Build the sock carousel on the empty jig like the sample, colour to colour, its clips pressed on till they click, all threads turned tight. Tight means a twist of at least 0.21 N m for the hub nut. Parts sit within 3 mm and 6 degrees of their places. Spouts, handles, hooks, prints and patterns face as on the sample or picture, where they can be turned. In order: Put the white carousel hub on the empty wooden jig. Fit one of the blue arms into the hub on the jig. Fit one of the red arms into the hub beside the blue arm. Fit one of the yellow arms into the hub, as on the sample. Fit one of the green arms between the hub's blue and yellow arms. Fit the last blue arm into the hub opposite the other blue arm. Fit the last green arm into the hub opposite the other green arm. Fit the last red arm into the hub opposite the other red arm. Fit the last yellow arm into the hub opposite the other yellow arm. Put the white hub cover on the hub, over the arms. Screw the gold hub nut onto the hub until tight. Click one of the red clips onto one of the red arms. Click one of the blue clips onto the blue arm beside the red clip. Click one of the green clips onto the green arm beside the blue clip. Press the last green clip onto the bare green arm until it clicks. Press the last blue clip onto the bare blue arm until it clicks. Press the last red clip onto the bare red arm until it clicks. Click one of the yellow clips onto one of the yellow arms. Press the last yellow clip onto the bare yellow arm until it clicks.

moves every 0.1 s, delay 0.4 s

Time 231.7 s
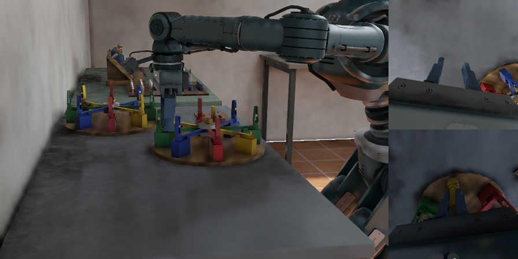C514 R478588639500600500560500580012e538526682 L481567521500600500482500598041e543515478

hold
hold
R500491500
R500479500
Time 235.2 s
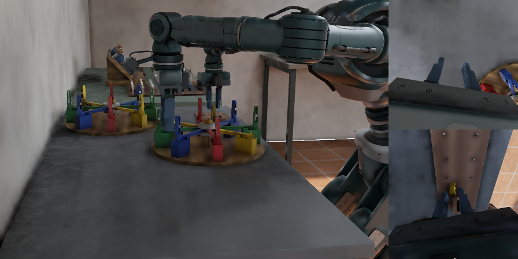C514 R516596696501600500594499535023e584526720 L481567521500600500482500598041e543515478

hold
R500500500500500500481
hold
hold
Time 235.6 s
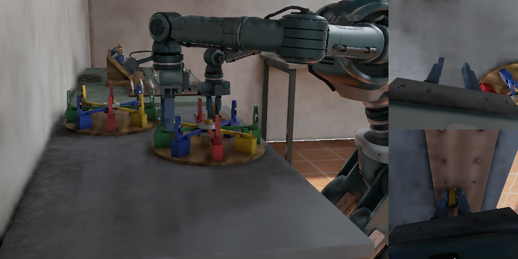C514 R516603696501600501594499535019e583527720 L481567521500600500482500598041e543515478

hold
hold
hold
R500489500
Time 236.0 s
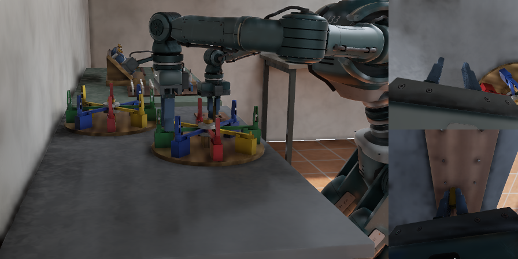C514 R516603696501600501594499535012e583527720 L481567521500600500482500598041e543515478

R500476500500499500500e504491502
R500461500500496500500e504488502
R502453498500494499500e504488502
R504449489500493499500e502490501
R506451479500493500500e498491499
R508460467500493500500e494492498
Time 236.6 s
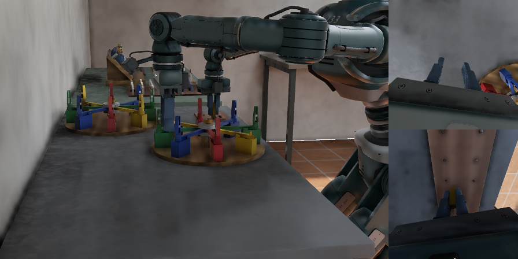C514 R516596696500600501593499536012e585524720 L481567521500600500482500598041e543515478

R510470457500493500500e487491495
R512481451500493499500
R513489448500493499500
R512495447500493500500
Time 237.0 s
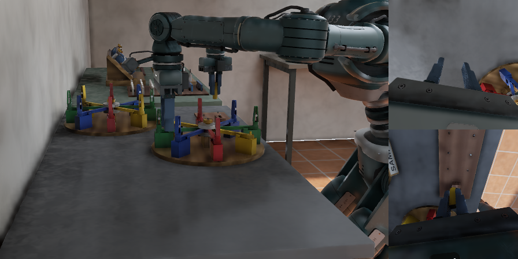C514 R517578692501600500590499544012e585521721 L481567521500600500482500598041e543515478

R512498446500493500500
R512500446499494500500
R512501446499494500500
R513501446499493500500e464495474
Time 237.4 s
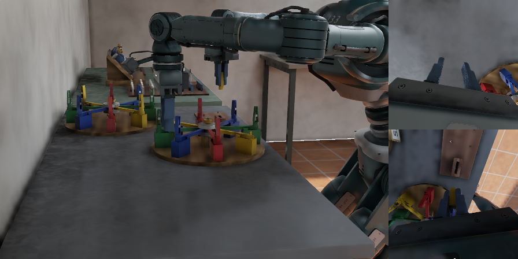C514 R521569672501600500585499553012e578519718 L481567521500600500482500598041e543515478

R513500446500493500500e463494471
R512500446500493500500e462494465
R512501445499493500500e463494460
R512501446499493500500e466496459
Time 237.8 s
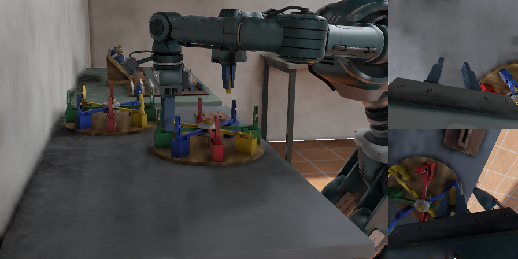C514 R526568646501600500579499561012e561517709 L481567521500600500482500598041e543515478

R512501446499493500500
R512505446499493500500
R511511448499493500500
R509522456500493500500
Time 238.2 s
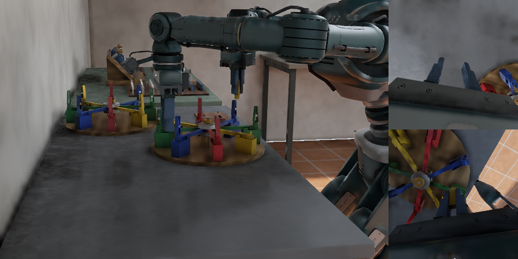C514 R530568626501600500573499568012e549515697 L481568521500600500482500598041e543515478

R507531466500494500500
R504532480499496500500
R501525492499497500500
R500514499
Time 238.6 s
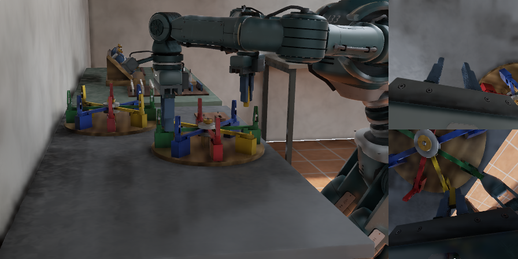C514 R535572601501600500565499576012e534517673 L481567521500600500482500598041e543515478

hold
hold
hold
R500502501
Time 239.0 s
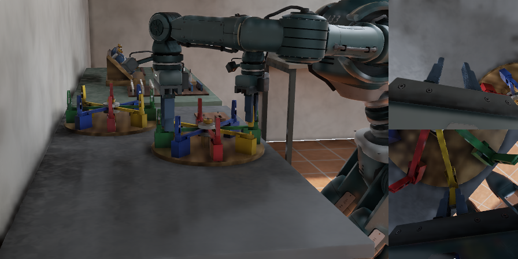C514 R536583593501600500561499580012e532522668 L481567521500600500482500598041e543515478

R500505501
R500507501
R500507500
R500506500
R500506500
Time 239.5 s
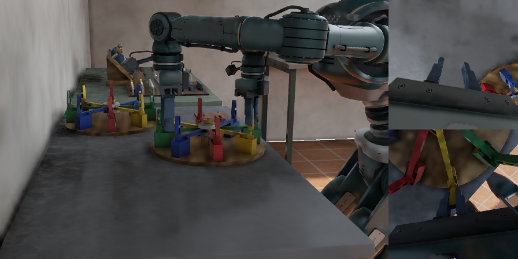C514 R536584593501600500560500580012e532523668 L481567521500600500482500598041e543515478

R500504500
hold
hold
R500507500
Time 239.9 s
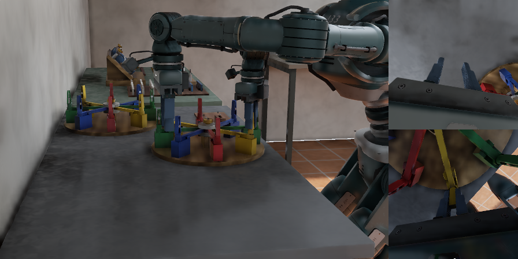C514 R536587594501600500560500580012e532525668 L481567521500600500482500598041e543515478

R500511500
R500514500
R500515500
R500516500
hold
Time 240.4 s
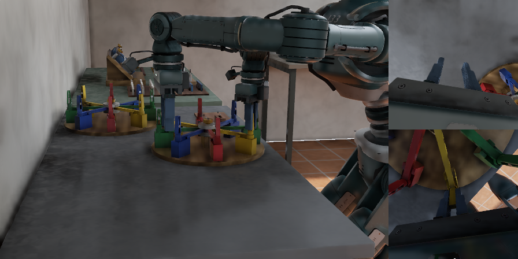C514 R536588594500600500560500580012e532525668 L481567521500600500482500598041e543515478

hold
R500509500
R500502500
R500499500
R500498500
hold
R500498500
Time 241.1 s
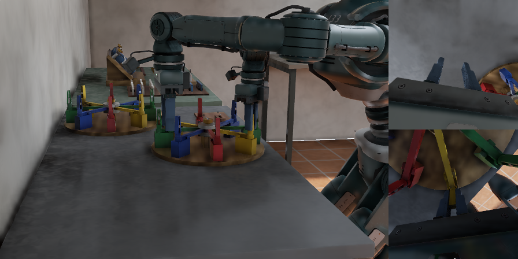C514 R536588594501600500560500580012e532525668 L481568521500600500482500598041e543515478

hold
hold
R500500500
R500502500500500501511
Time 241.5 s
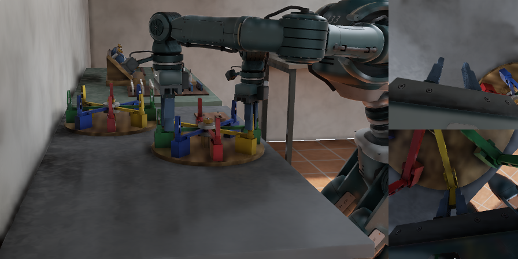C514 R536587594501600500560500580012e532525668 L481567521500600500482500598041e543515478

hold
hold
hold
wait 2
R500489500
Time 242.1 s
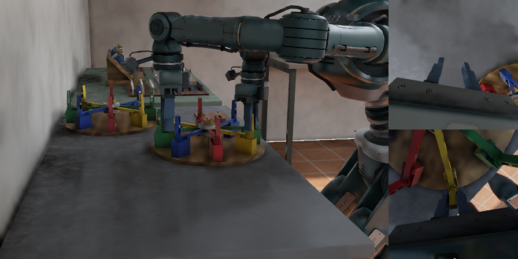C514 R536588594501600499560500580023e532525668 L481567521500600500482500598041e543515478

R500476500
R500462501
R501455505501500500540e502472505
R500458521501500500540
R500470538501500500540
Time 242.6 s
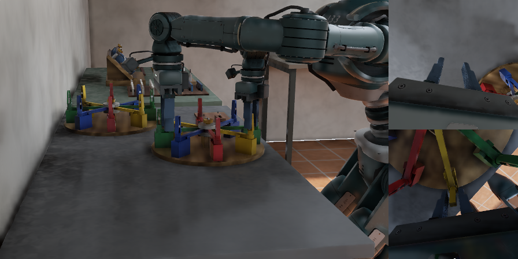C514 R536583594500600499560500580023e532522668 L481567521500600500482500598041e543515478

R500484550500500499532
R499494555
R499499557
R500501557
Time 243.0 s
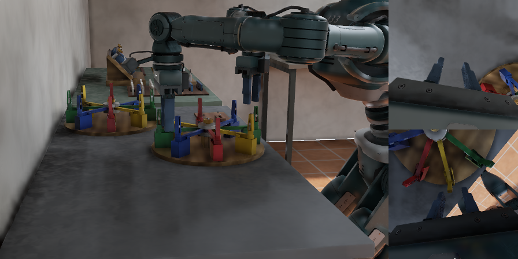C514 R536566601500600500560500580047e536513676 L481568521500600500482500598041e543515478

R500501556501500500500e543503548
R499500556
R499500556
R499500556
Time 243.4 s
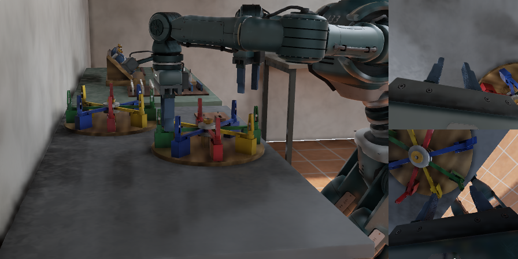C514 R536565625501600499560500580070e550515699 L481567521500600500482500598041e543515478

R499500556
R499500556
R499500555
R500500551
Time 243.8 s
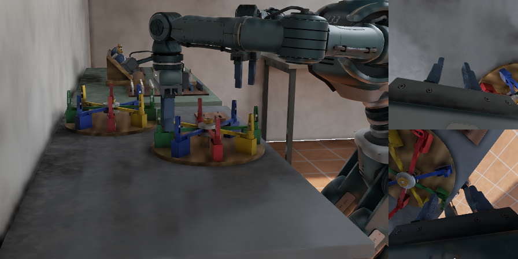C514 R537565646501600499560500580070e565517711 L481567521500600500482500598041e543515478

R499500540
R500500528
R499500514
hold
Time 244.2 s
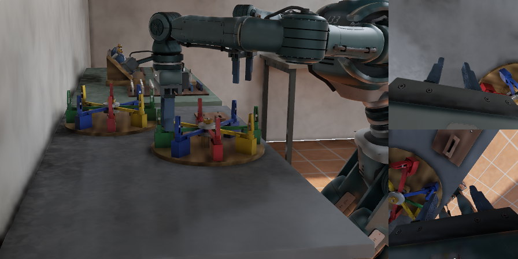C514 R537565669500600500560500580070e587520721 L481567521500600500482500598041e543515478

hold
hold
hold
hold
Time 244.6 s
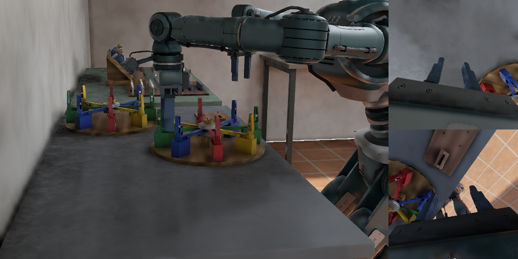C514 R537565679500600500560500580070e597520723 L481567521500600500482500598041e543515478

hold
hold
hold
hold
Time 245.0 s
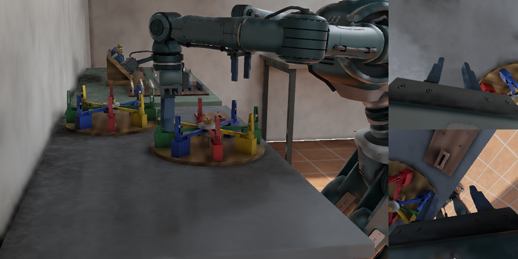C514 R537565679500600500560500580070e597520723 L481567521500600500482500598041e543515478

hold
hold
hold
hold
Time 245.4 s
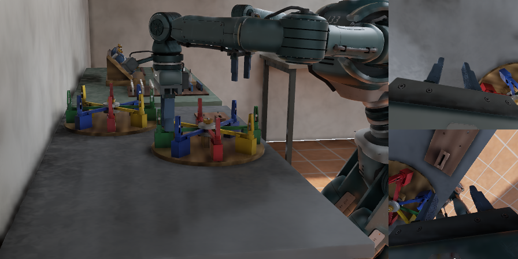C514 R537565679500600500560500580070e597520723 L481567521500600500482500598041e543515478

done
